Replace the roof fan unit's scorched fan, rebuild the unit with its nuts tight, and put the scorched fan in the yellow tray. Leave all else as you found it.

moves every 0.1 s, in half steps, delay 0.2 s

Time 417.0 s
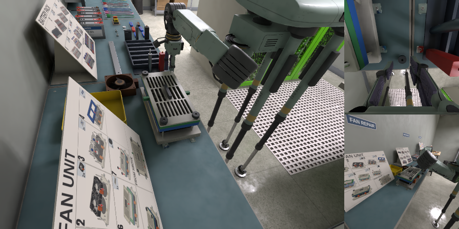C544 R509614441501600500468500595042e549561361

R500506500500500500500
hold
hold
R500500500
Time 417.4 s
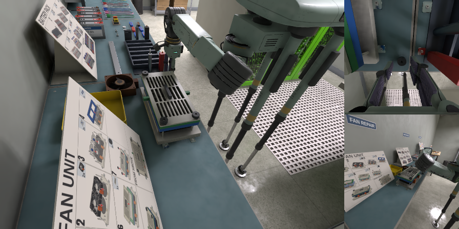C544 R509616441500600500467500594042e548564361

R500504500
R498508501
R498510501
R499510503
R501510502
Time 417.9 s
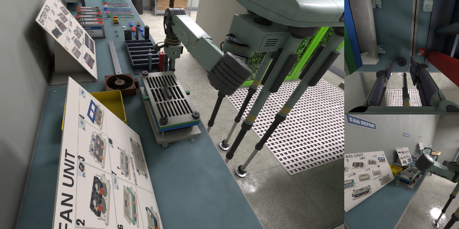C544 R508617442500600500467500594042e548565361

R500510500
R500510500
R500510500
R500510500
